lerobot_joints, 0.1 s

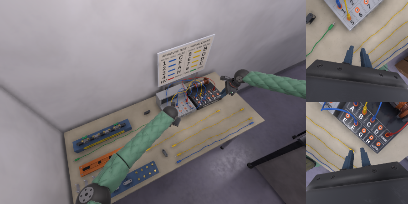R joints 55 71 -74 87 88 -60 -34, 766 -610 963, 18 19 -97, 73 -69 0, 22. L joints 68 15 -90 87 65 -68 14, 781 -164 960, 13 -23 -97, -86 -51 0, 22. Torso joints 892. Base. Camera 439 153 1867, 50 -27 -82, -53 -85 -4
{"right_j1.pos": 55.1, "right_j2.pos": 70.5, "right_j3.pos": -73.6, "right_j4.pos": 86.7, "right_j5.pos": 87.9, "right_j6.pos": -59.6, "right_j7.pos": -34.0, "right_grip.pos": 20, "left_j1.pos": 68.0, "left_j2.pos": 15.3, "left_j3.pos": -90.1, "left_j4.pos": 86.7, "left_j5.pos": 64.8, "left_j6.pos": -67.9, "left_j7.pos": 14.4, "left_grip.pos": 20, "t1.pos": 892.2, "forward.pos": 0.0, "left.pos": 0.0, "turn_left.pos": 0.0}

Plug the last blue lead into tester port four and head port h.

{"right_j1.pos": 55.7, "right_j2.pos": 71.5, "right_j3.pos": -75.5, "right_j4.pos": 89.1, "right_j5.pos": 82.9, "right_j6.pos": -65.9, "right_j7.pos": -35.5, "right_grip.pos": 20, "left_j1.pos": 69.3, "left_j2.pos": 13.6, "left_j3.pos": -92.2, "left_j4.pos": 86.2, "left_j5.pos": 68.9, "left_j6.pos": -74.9, "left_j7.pos": 10.4, "left_grip.pos": 20, "t1.pos": 892.2, "forward.pos": 0.1, "left.pos": 0.0, "turn_left.pos": 0.0}
